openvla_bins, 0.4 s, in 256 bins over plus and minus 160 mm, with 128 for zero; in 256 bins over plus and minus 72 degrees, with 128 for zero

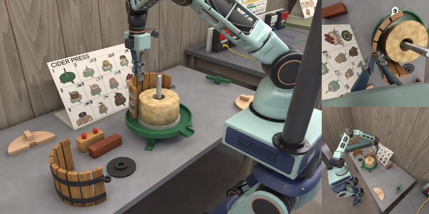R -94 -131 1167, -1 87 49, 71 35 -61, 10. Base. Camera 671, 1 -87 -49

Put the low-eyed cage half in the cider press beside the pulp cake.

128 130 129 128 128 128 0 128 128 128
